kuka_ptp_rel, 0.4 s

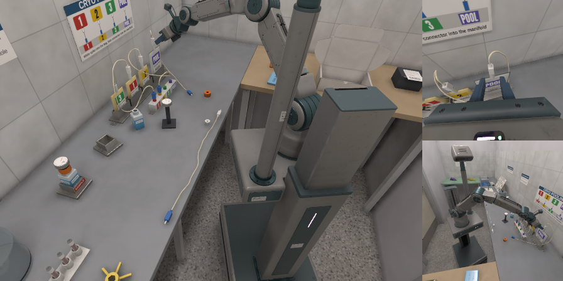R joints -22 43 24 73 3 17 -25, 654 504 216, 45 64 -63, 82 -57 1, 32. Torso joints 516. Base. Camera -594 397 711, 72 -9 -69, -10 -99 3

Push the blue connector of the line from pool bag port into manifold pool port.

PTP_REL {A1 -4.84, A2 -7.27, A3 -9.22, A4 2.82, A5 -2.37, A6 13.95, A7 9.43}
